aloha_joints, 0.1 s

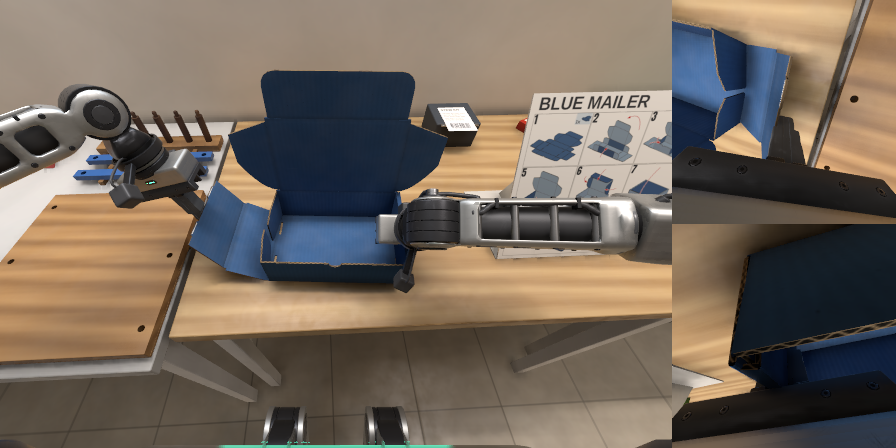R joints 66 40 -96 118 31 -78 89, 438 -125 31, 53 -2 -85, 3 100 0, 9. L joints 63 60 -68 101 90 -81 36, 435 244 95, -1 -29 -96, 3 96 -29, 0. Torso joints 410. Base. Head 0 52. Camera 114 0 476, 62 0 -79, 0 -100 0
[1.101, 1.041, -1.188, 1.768, 1.572, -1.412, 0.632, 0.00, 1.149, 0.701, -1.672, 2.067, 0.535, -1.370, 1.553, 0.09, 0.410, 0.000, 0.000, 0.000, 0.000, 0.905]

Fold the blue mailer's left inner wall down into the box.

[1.145, 0.986, -1.174, 1.806, 1.574, -1.459, 0.728, 0.00, 1.132, 0.700, -1.687, 2.058, 0.506, -1.356, 1.563, 0.08, 0.409, 0.000, 0.000, 0.000, 0.000, 0.905]
